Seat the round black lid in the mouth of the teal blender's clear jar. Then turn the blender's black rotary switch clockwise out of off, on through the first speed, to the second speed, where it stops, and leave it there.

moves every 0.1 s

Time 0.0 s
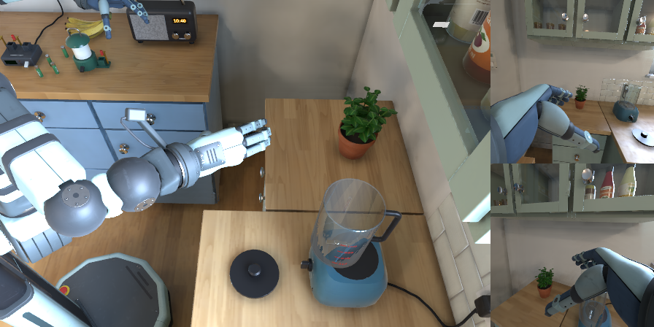C554 R499620352521558579595469498081t513490603i518589604m503590605r489590602e412592342 L429640457547552428412522459081t513510603i518411604m503411605r489410602e314630471

R499500499 L499499499
hold
Ri501500500r500491501
Rm501500500r500464495
Ri502500500m502500500r502447473
Rr502458456
hold
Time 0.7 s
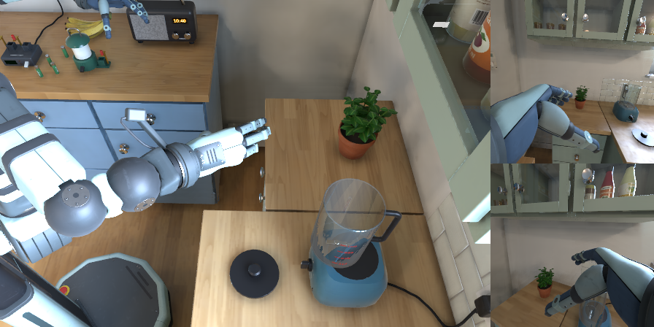C554 R499620352521558579595469498081t513490603i520589604m505590605r491536577e412592342 L429640457547552428412522459081t513510603i518411604m503411605r489410602e314630471

hold
Rr500499494
Ri500499501r500500496
R500503497t500503501i500494501m500496500
R500508496500501501500t500507501i500490501m500493500
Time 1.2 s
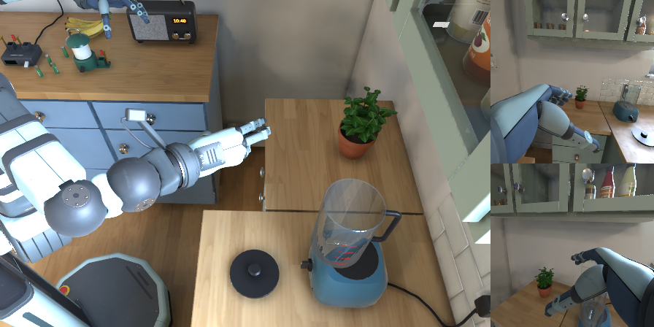C554 R499620352521558579595469498081t513489603i520588605m505589605r491533557e412592342 L429640457547552428412522459081t513510603i518411604m503411605r489410602e314630471

R500519492501502502500t500510501i500489500m500490500
R501531489501503503500t500511500m500489500
R502542485501504504500t500506500i500500499m500498500
R503549483500505505500t500512500i500497500m500494499r500500498
R503553481501506505500t500502500i500498500m500498500r500500499e528504490
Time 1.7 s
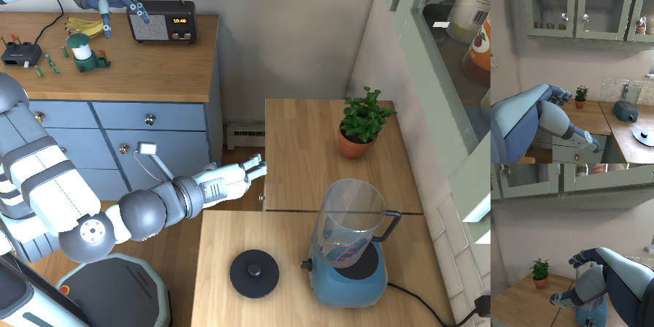C554 R500638347522558578596475491060t513504605i520576605m505578605r491534556e418592339 L429640457547552428412522459081t513510603i518411604m503411605r489410602e314630471

R503554481501506505500t500502500i500499500e532507486
R502554482501505505500t501515499i500492500m500493500r500500499e534509481
R502554482500505505500t500499500i500499500m500497500r500500501
R502554482501506505500t500496500m500499500
R502554482501506505500t499492500
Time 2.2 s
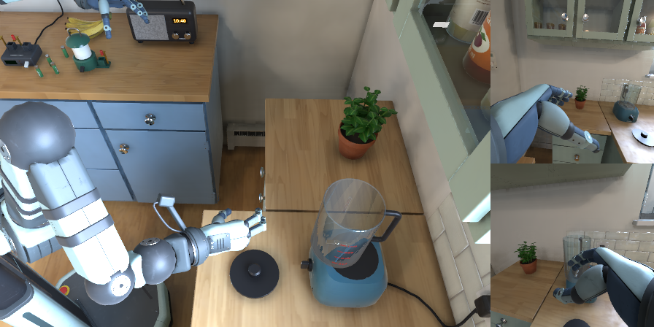C554 R501667337525559577597484481050t513509605i520572606m505572605r491534555e436597328 L429640457547552429412522459081t513510603i518411604m503411605r489410602e314630471

R502553482501505505500
R502554482501505505500
R503553483501505505500e535533471
R503553485500505505500e532535474 L499500499
R503551490500505505500
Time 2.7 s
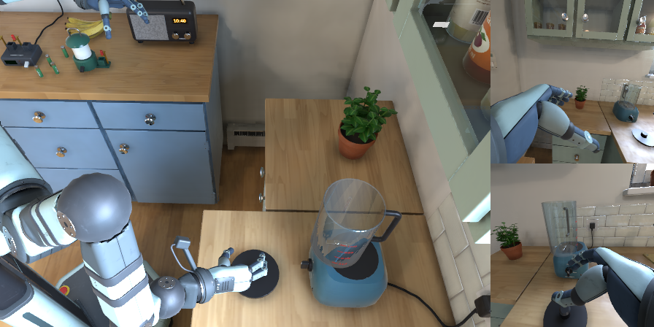C554 R503696328527560575596493471054t512506605i520573605m505573605r491534556e454613310 L429640457547552429412522459081t513510603i518411604m503411605r489410602e314630470

R503550496501505504500
R504547503501505504500
R505541508500504503500
R504531510500502502500
R503519508500501501500
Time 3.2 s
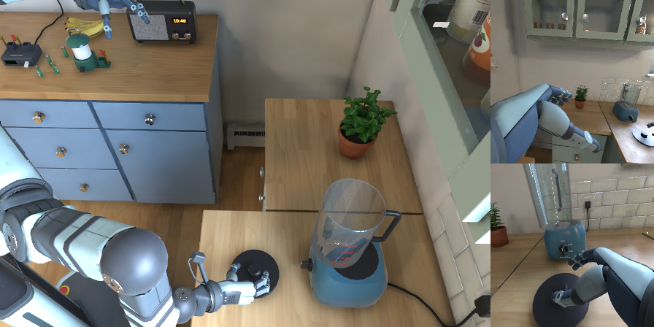C554 R506720330529560574593499464054t512506605i520573605m505573605r491534556e464631300 L429640457547552429412522459081t513510603i518411604m503411605r489410602e314630471

R501509505
hold
hold
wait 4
R498499500
hold
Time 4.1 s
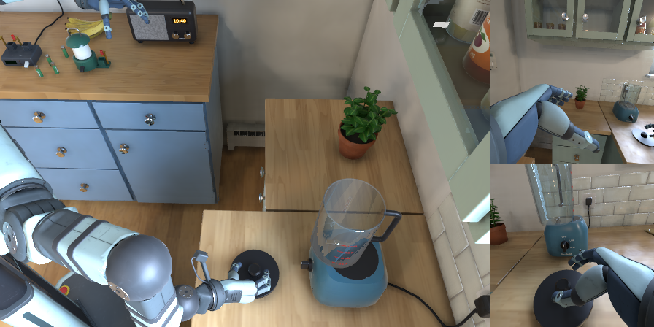C554 R507722331529561574593500464054t512506605i520573605m505573605r491534556e465633299 L429640457547552429412522459081t513510603i518411604m503411605r489410602e314630471

hold
R498500500
R499504501t500504500i500497500m500496500
R500508503t500505500i500495500m500495500
R502514505t500505500m500495500
R503518506t500504500i500495500m500495500
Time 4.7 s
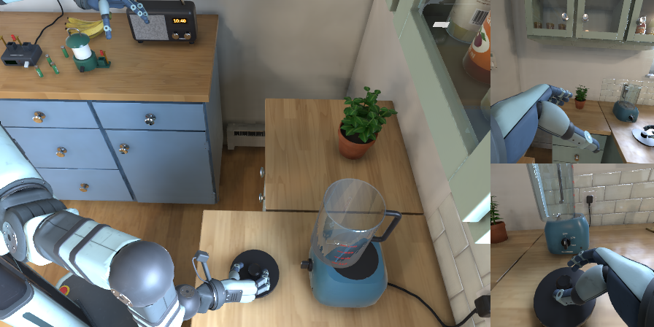C554 R507726333529561574593500464046t512510605i520569605m505568605r491534556e465637298 L429640457547552429412522459081t513510603i518411604m503411605r489410602e314630471

R502517505t500504500i500495500m500495500
R501511503t500504500i500495500m500495500
R499505502t500504500i500495500m500495500
Rt500504500i500495500m500495500
R499499500t500504500i500495500m500495500
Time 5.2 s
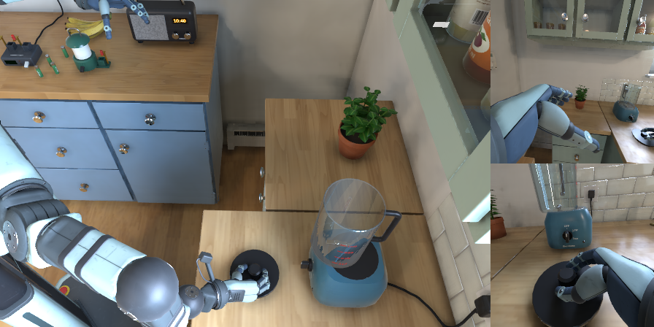C554 R508731334529561574593500464034t513515605i520562605m505561605r491534556e466642295 L429640457547552429412522459081t513510603i518411604m503411605r489410602e314630471

Rt500504500i500495500m500495500
Rt500502500i500494500m500495500
Rt500500499i500494500m500500499
Rt500507499i500497499m500497499r500500499
R498498500t501515497i499496498m500495498r500500497
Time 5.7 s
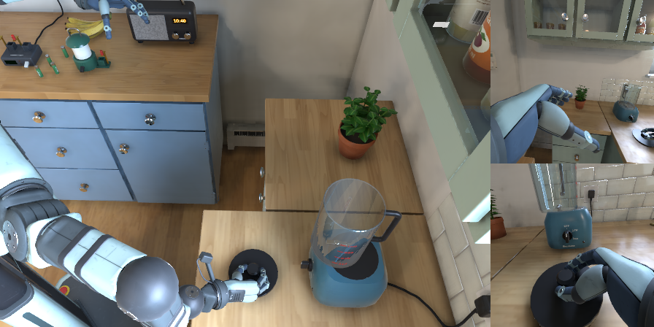C554 R508731334529561574593500464028t512516604i520556606m505557605r491534556e466642295 L429640457547552429412522459081t513510603i518411604m503411605r489410602e314630471

R498493500t502521495i499494497m500492497
R499485500
R499472500500501500500i499492498m500491497r500500498
R498461500t501517496r500500498
R498452500500501500500i499491498r500500498
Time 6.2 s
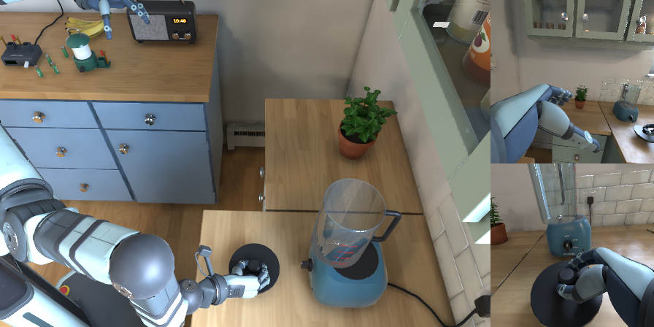C554 R508721334529561574593500463026t513519604i520557605m506557605r491534552e465631302 L429640457547552429412522459081t513510603i518411604m503411605r489410602e314630471

R498448500500502500500r500500498e484452542
R497446500500502500500e479454547
R498445500500502500500i499492498r500501498e471457544
R499444499501502499500e468463545
R498444499500502499500e467471550
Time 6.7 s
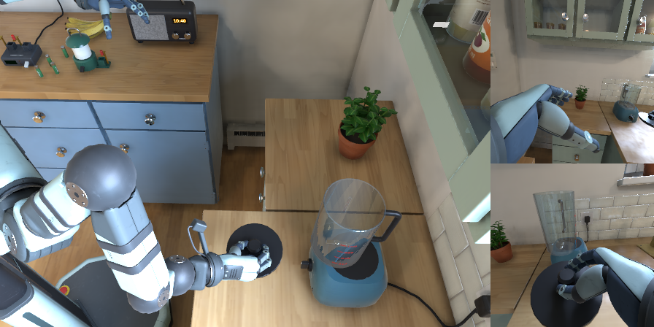C554 R508693334532561573592500460026t512518604i520556605m506557605r491534549e452607324 L429640457547552428412522459081t513510603i518411604m503411605r489410602e314630471

R498443500500502500500t502518496r500501498e463474547
R499444501500502500500e459478537
R500445499501503500500e465487535
R503445499e473495536
R511448502500502500500e480498529
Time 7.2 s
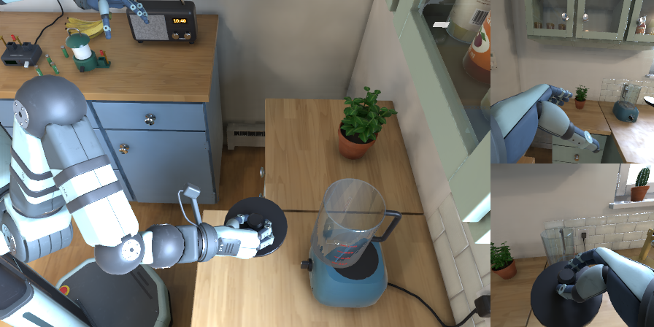C554 R509663334535561572590500456026t513518604i520556605m506557605r491535547e433598346 L429640457547552428412522459081t513510603i518411604m503411605r489410602e314630471

R520452504500502499500e487500520
R531463505500503499500
R540472506
R546484507501502500500
R549493508501502500500
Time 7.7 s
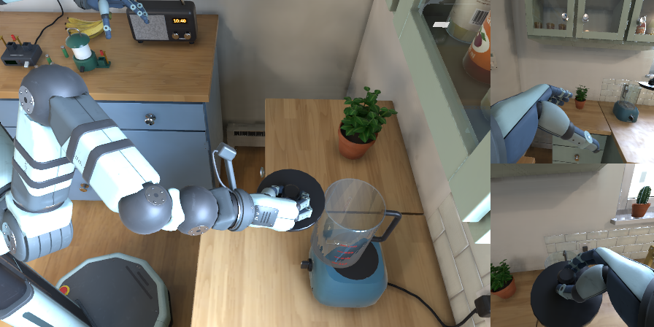C554 R524646337537561570588500453026t513518604i520556605m506557605r491535547e434600351 L429640457547552428412522459081t513510603i518411604m503411605r489410602e314630471

R549499508500502499500
R548502508500502499500
R544505507
R538506506
R527507504500501499500
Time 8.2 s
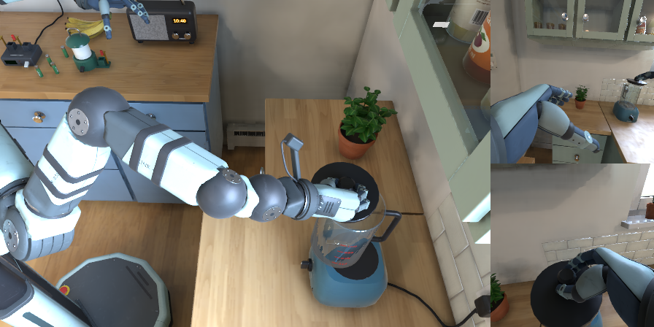C554 R551647342539561569587500451026t513518605i520556605m506557605r491535547e449607347 L429640457547552429412522459081t513510603i518411604m503411605r489410602e314630470

R517507502
R507504501
hold
hold
hold
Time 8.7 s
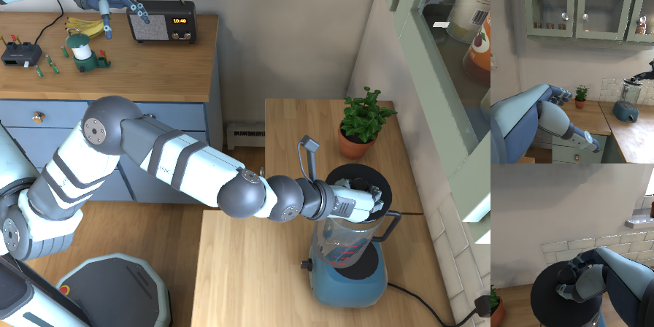C554 R556649343540561569587500450026t513518605i520556605m506557605r491535547e452610346 L429640457547552429412522459081t513510603i518411604m503411605r489410602e314630470

hold
hold
R499501498498500501500e503504504
R500503496496500503500
R500506497496500503500
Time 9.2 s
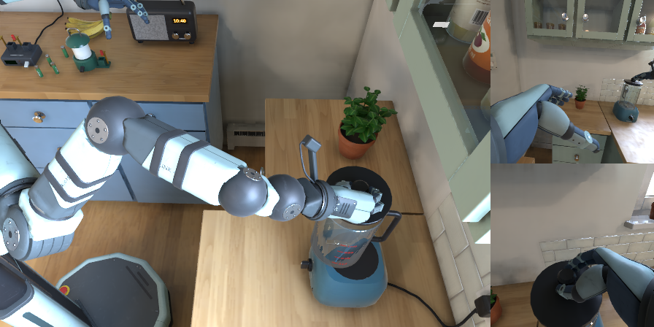C554 R556650342538564566587500450026t513518605i520556605m506557605r491535547e453611347 L429640457547552429412522459081t513510603i518411604m503411605r489410602e314630470

R500510497497500502500
R499511498498500501500
R499511499
R498510500
R498508499
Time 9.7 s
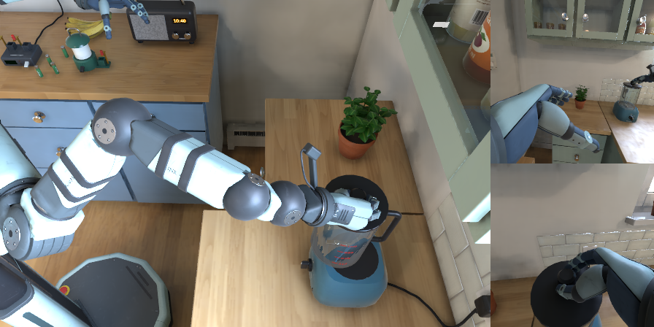C554 R556656342537566565587500450026t513518605i520556605m506557605r491535547e455613348 L429640457547552429412522459081t513510603i518411604m503411605r489410602e314630470

R499502499
R499499499
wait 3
Rt501513497i499494498m499493497r500501500
Rt500504499i500498499m500497499r500501500
Rt500499500i500501500m500501500r500499500
Rr500499500
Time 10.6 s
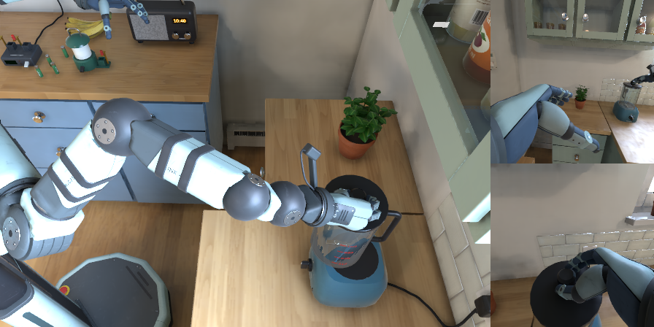C554 R556656341537566565587500450029t513516605i520558605m506558605r491535547e455613348 L429640457547552429412522459081t513510603i518411604m503411605r489410602e314630470

Ri500501500m500501500
Rt500499500i500501500m500501500
Rt500497500i500503500m500503500
Rt500494500i500508500m500507500r500499502
Rm500507500r500499504
Rt499498500m500506500r500499506
Ri499502500
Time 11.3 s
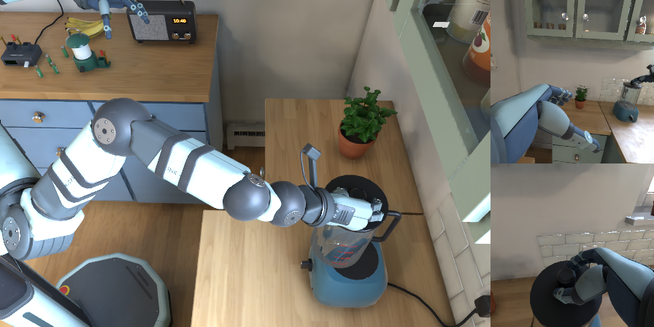C554 R556656342537566565587500450043t513511605i521566605m506567605r491534552e455613348 L429640457547552429412522459081t513510603i518411604m503411605r489410602e314630470

Rm500501500r500500504
R498498499
R497494496
R493488491r500500501
R483481484500501500500
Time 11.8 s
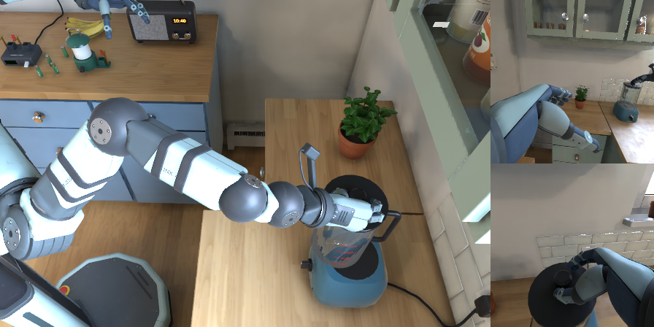C554 R555654340537567565587500450043t512511605i520567605m506567605r491534555e454611347 L429640457547552429412522459081t513510603i518411604m503411605r489410602e314630470

R471478478
R456484476500501500500e477482503
R446494477501502500500e473484509
R445508477501505499500
R451523475502508498500
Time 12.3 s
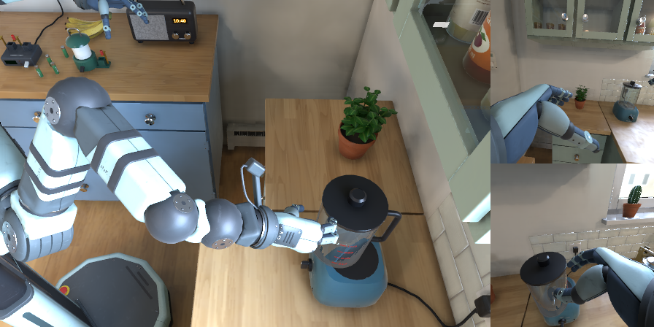C554 R533649328541565564584500446043t512511605i520567605m506567605r491534555e441603349 L429640457547552429412522459081t513510603i518411604m503411605r489410602e314630470

R468539475503512497500
R486552477504515497500
R498560481504517497500e528522511
R503561486504518496500e533530518
R502555496504518496500e526536531
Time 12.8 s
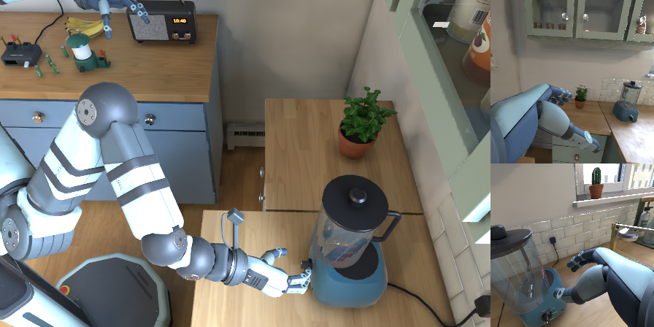C554 R526675318561558554566499425043t512511605i520567605m506567605r491534555e449610354 L429640457547552429412522459081t513510603i518411604m503411605r489410602e314630471

R500548504504518496500
R498542511504517495500
R497535518503515495500
R497530522503515496500
R498529524504516496500e480544544
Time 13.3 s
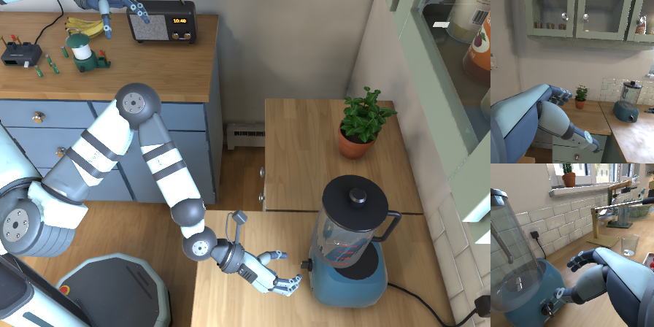C554 R526698323579550536541501409043t512511605i520567605m506567605r491534555e450634380 L429640457547552429412522459081t513510603i518411604m503411605r489410602e314630470

R499534529505519495500e482533530
R500540534505522493500e490524518
R503541529505523493500e504521505
R505538520505521493500e514521497
R506529509504515495500e516520494
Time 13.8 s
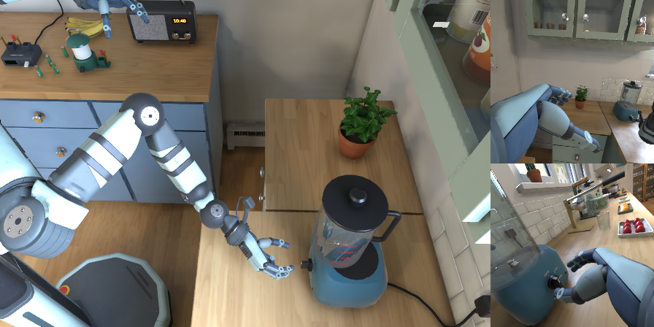C554 R528719338592539506503507400043t512511605i520567605m506567605r491534555e448647387 L429640457547552429412522459081t513510603i518411604m503411605r489410602e314630470

R505519502503509497500e512513494
R502508499501504499500e507507496
hold
R499499499500500500500
hold
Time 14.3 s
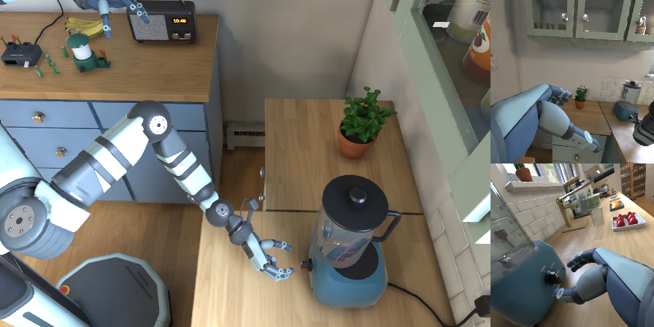C554 R529722338593537501498508400043t512511605i520567605m506567605r491534555e452651386 L429640457547552429412522459081t513510603i518411604m503411605r489410602e314630470

hold
hold
R501499498
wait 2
R500500499
hold
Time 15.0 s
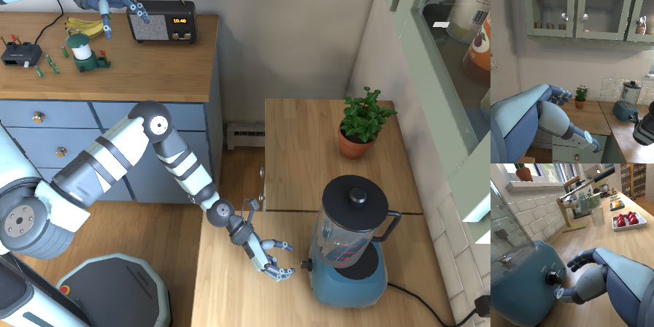C554 R529723338593537501498508400043t512511605i520567605m506567605r491534555e452651385 L429640457547552428412522459081t513510603i518411604m503411605r489410602e314630470

hold
R503502497t500503500i500497500m500497500
R507505496t500505500i500495500m500495500e510503492
R512507495500501500500t500505500e515506488
R516508495t500505500i500495500m500495500e514509489
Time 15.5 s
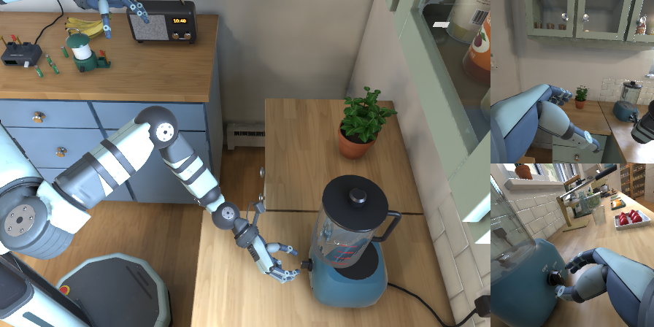C554 R533725336593537500497508400034t513516605i520562605m506563605r491534555e455652383 L429640457547552429412522459081t513510603i518411604m503411605r489410602e314630470

R515506496t500505500i500495500m500495500
R511502498t500505500i500495500m500495500
R505500499t500505500i500495500m500495500
Rt500505500i500495500m500495500
Rt500505500i500495500m500495500
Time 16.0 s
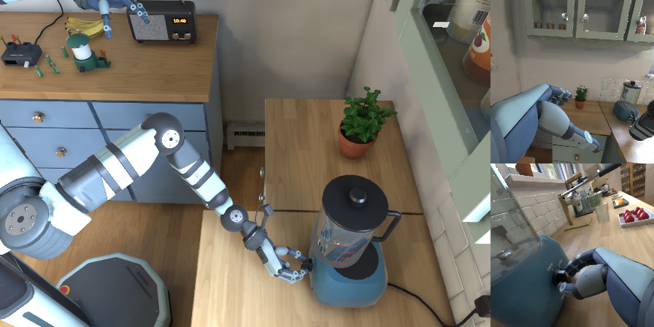C554 R537726336593537500497508400020t513522605i520555605m506556605r491534555e458654380 L429640457547552428412522459081t513510603i518411604m503411605r489410602e314630471

Rt500505500i500495500m500495500
Rt500505500i500495500m500495500
Rt500506500i500495500m500495500
Rt500506500i500495500m500495500
R499499499501500500500t500501500i500494500m500499500
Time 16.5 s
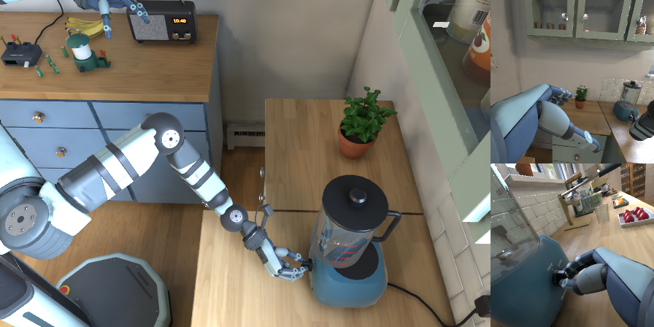C554 R537726336593537500497508400007t513529605i520548606m506549606r491534555e458654380 L429640457547552428412522459081t513510603i518411604m503411605r489410602e314630471

R500499499506500500500t500506498i500497499m499497499
R500500498512500500500t501514495i499494497m499494497r500500498
R500500498520500499500t502522491i498492496m499490495
R500500497526500499500t503523490i498491495m499489494r500500497e513469472
R499500497528500500500i498490496m499488494e516466461
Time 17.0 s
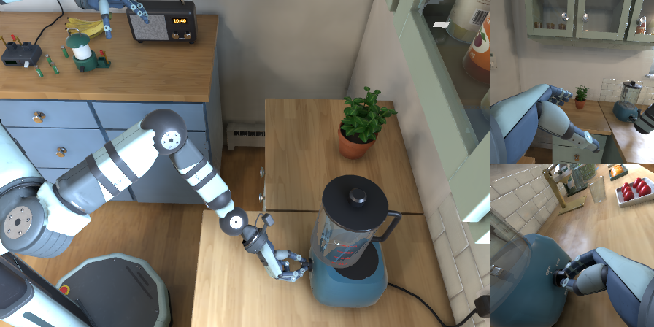C554 R538726336593534511497539408005t512530604i520547605m505549605r491534553e462645373 L429640457547552428412522459081t513510603i518411604m503411605r489410602e314630471

R499501496528500500500t504522491r500500498e517467452
R499501496528500500500r500500498e516471446
R499501497528499499500
R499501497528499499500m499489495r500500498
R499501497528500500500
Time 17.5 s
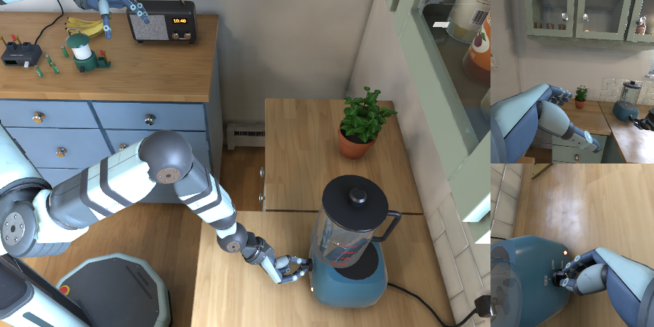C554 R537726336594522527498580440005t512530605i521546605m505548605r491534550e468631347 L429640457547552428412522459081t513510603i518411604m503411605r489410602e314630470

R499501497528500500500r500501498
R499501497529500500500
R499502497528500500500
R499502497528499499500r500501498e504511457
R499502498528499499500
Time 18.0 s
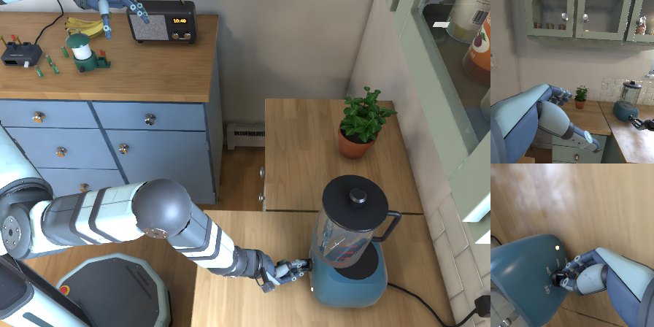C554 R537726336594505534500599487005t512530605i521546605m504548605r491535547e470630322 L429640457547552429412522459081t513510603i518411604m503411605r489410602e314630470

R499502498528500499500
R499502498528500500500
R499502498528499500500
R499502498528499499500
R499502499528499499500
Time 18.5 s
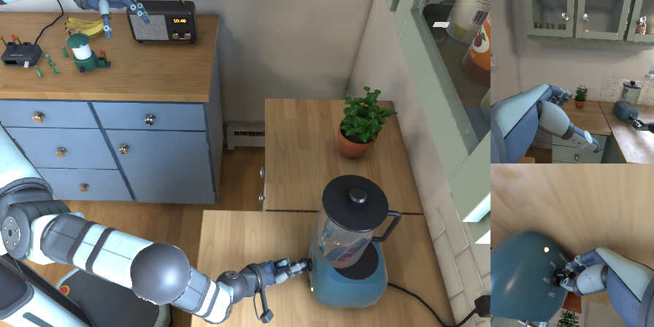C554 R537727336594488532501594534004t512530605i521546605m504548605r491536547e470644301 L429640457547552429412522459081t513510603i518411604m503411605r489410602e314630471

R499502499526499499500
R499502499523499499500
R499501499518500499500
R499501499513500500500
R499501499507499500500
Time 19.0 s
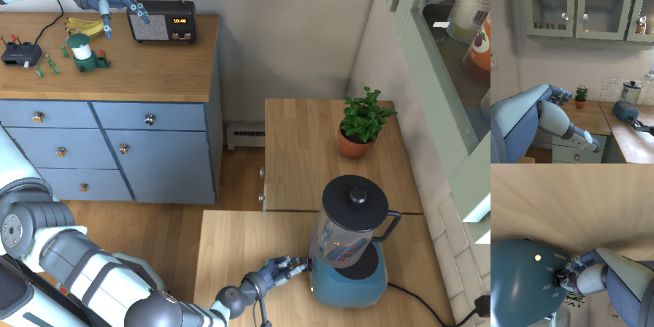C554 R537727336594475524503574568004t511530605i520545605m504549606r491536547e466660288 L429640457547552429412522459081t513510603i518411604m503411605r489410602e314630471

hold
Rt506523491i497491496m500488494
R499500498500500500500
Rt505519493i498492497m500490495
R499500499499500500500t502507498i500497499m500496498
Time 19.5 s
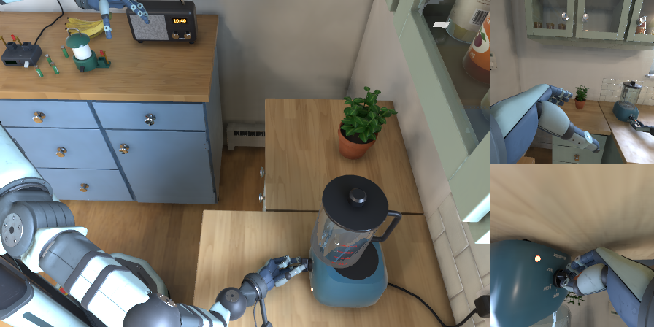C554 R538727335594474524502573568005t511530605i519545605m504548606r491536547e465661287 L429640457547552429412522459081t513510603i518411604m503411605r489410602e314630471

R498500499497500500500t500499500i501500500m499500500
R498500498496500500500i501501500m500501500
R497499499496500500500m500501500
R493499499t501500500i500501500m500501500
R488498500t501498500i500503500m500503500
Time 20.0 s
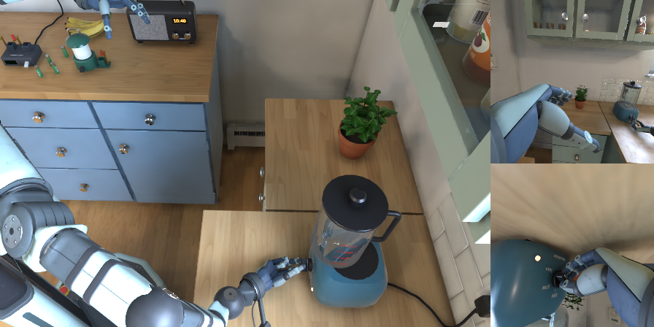C554 R537727335594476525502577564009t510527605i521547605m504550606r491536547e466659289 L429640457547552429412522459081t513510603i518411604m503411605r489410602e314630471

R478496500499500500500t501494500i500507500m500506500r500499502
R470492501498500500500t501492499i500510500m501508499r500499504 L498499500
R464483502494500500500t501491499i499512500m501510499r500500505
R463473501490500500500t501491500i499512500m501511500r500499505
R467470500489500499500t501490500i500511500m500511500r500499504e499458520
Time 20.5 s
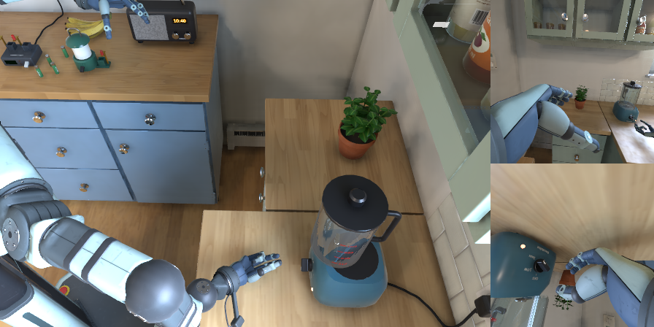C554 R520719336594480528501583556035t512516605i520563605m505564605r491534553e468646296 L429640457547552429412522459081t513510603i518411604m503411605r489410602e314630471

R471472499489500499500t501489500i500511500m500511500r500499503e493464512
R478480499492500499500t500490500i500510500m500509500r500500502
R486487499496500500500i500506500m500505500
R494494499498500500500
hold
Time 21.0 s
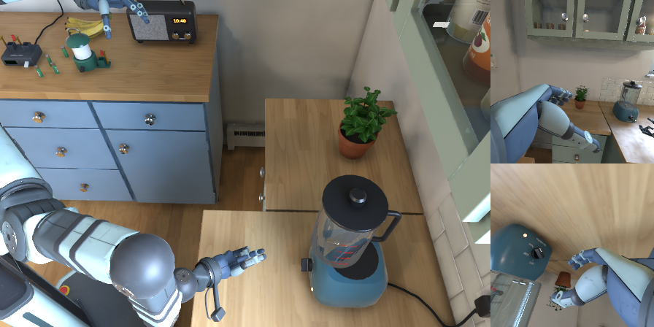C554 R512712336594483530502588547057t512504605i520574605m505574605r491534555e466634300 L429640457547552429412522459081t513510603i518411604m503411605r489410602e314630471

hold
hold
hold
hold
R498499500
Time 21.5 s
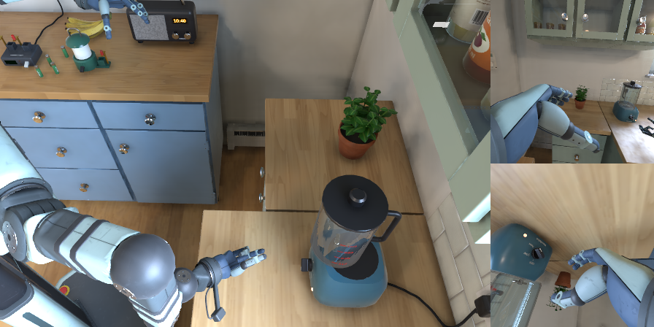C554 R512712336594482530502588547057t512504605i520574605m505574605r491534555e466634300 L429640457547552429412522459081t513510603i518411604m503411605r489410602e314630471

R497499501
hold
hold
hold
hold
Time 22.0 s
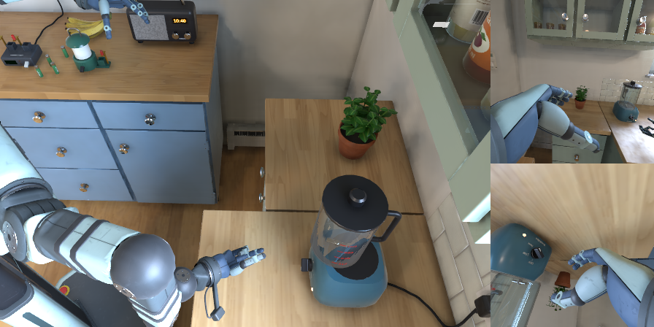C554 R512712336594482530502588547057t512504605i520574605m505574605r491534555e466634300 L429640457547552429412522459081t513510603i518411604m503411605r489410602e314630471

hold
hold
hold
hold
hold
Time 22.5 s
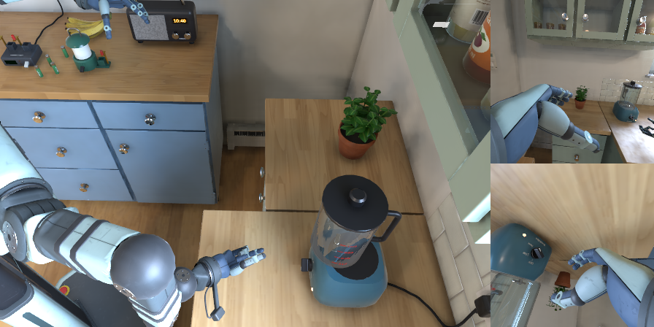C554 R512712336594482530502588547057t512504605i520574605m505574605r491534555e466634300 L429640457547552429412522459081t513510603i518411604m503411605r489410602e314630471

hold
hold
hold
hold
hold
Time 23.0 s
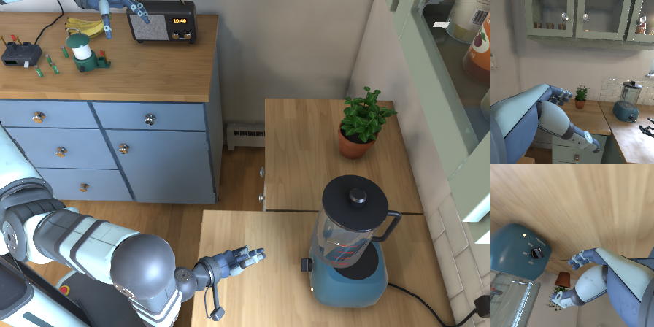C554 R512712336594482530502588547057t512504605i520574605m505574605r491534555e466634300 L429640457547552429412522459081t513510603i518411604m503411605r489410602e314630471

hold
hold
hold
hold
hold
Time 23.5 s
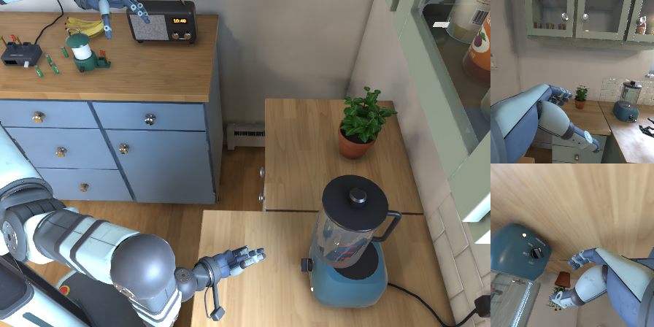C554 R512712336594482530502588547057t512504605i520574605m505574605r491534555e466634300 L429640457547552429412522459081t513510603i518411604m503411605r489410602e314630471

hold
hold
hold
hold
hold
